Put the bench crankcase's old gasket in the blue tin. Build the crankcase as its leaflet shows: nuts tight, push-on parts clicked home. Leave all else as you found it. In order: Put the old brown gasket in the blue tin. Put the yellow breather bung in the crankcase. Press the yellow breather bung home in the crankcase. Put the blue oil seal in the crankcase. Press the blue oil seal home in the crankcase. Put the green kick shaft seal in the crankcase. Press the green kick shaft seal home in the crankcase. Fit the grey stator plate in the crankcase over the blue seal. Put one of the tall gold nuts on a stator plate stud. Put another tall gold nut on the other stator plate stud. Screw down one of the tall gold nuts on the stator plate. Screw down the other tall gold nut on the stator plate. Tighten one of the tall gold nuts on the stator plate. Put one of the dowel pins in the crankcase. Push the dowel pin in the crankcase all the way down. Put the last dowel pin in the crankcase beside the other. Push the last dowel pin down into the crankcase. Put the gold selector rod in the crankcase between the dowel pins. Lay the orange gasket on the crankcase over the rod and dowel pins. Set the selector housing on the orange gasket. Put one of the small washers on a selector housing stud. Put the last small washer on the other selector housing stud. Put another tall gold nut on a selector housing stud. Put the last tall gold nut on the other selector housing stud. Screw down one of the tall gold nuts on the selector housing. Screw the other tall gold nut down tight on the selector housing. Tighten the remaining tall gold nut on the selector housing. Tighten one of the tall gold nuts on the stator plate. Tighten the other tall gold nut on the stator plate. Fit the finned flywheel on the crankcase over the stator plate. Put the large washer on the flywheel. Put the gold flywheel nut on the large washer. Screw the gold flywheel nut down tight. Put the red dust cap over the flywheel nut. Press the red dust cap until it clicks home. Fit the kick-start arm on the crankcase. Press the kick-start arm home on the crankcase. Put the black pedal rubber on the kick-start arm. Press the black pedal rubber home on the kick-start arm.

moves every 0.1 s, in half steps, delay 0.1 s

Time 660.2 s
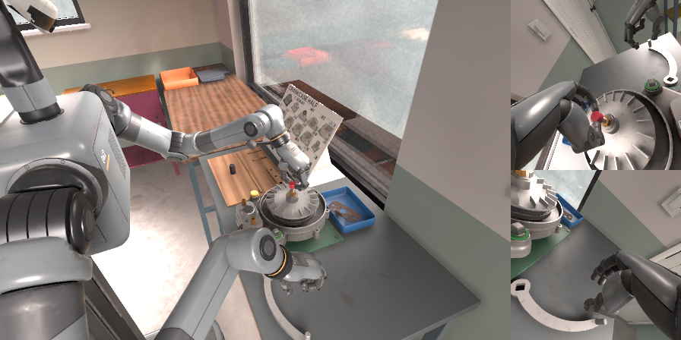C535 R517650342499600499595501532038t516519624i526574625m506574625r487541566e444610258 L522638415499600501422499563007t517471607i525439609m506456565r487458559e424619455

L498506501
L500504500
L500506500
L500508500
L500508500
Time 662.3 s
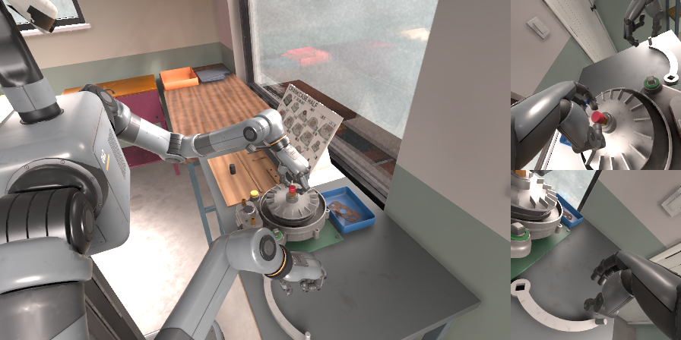C535 R517650342499600499595501532038t516519624i526574625m506574625r487541566e444610258 L521641415499600501422499563013t517475608i526433609m506457573r487460565e423619455

L500488500
L500482500
L500482500
L500488500
hold
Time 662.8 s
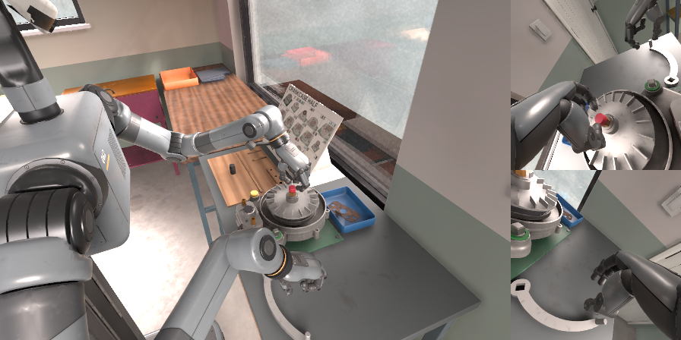C535 R517650342499600499595501532038t516519624i526574625m506574625r487541566e444610258 L522637415500600501422499563014t517475608i526433609m506456575r487460567e424618455

hold
Lt500499500i500501500
Lt500495500i499505500
hold
Li499505500
Li499505500
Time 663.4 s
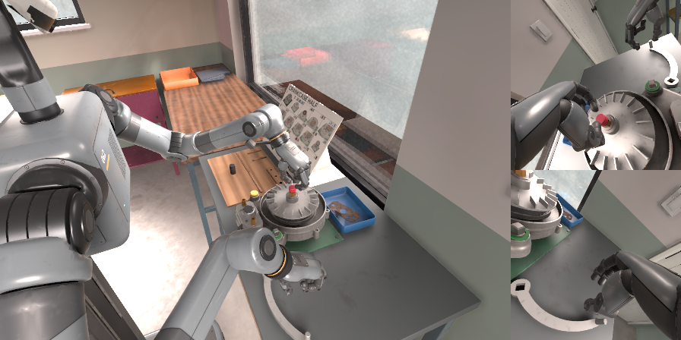C535 R517650342499600499595501532038t516519624i526574625m506574625r487541566e444610258 L522637415500600501422499563007t517470608i525437609m506456575r487460567e424618455

Lt500499500i499505500
Lt500499500i499505500
Lt500498500
Lt500497500i500502500
Lt500496500
